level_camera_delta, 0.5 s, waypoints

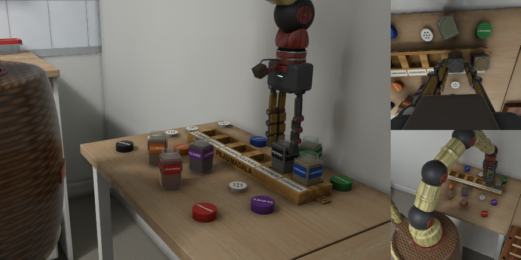R 206 319 913, 0 100 0, 51 -1 -86, 45. Base. Camera 416, 0 31 95, 100 -1 0

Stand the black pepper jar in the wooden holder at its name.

R499513500500500500495 B500500500
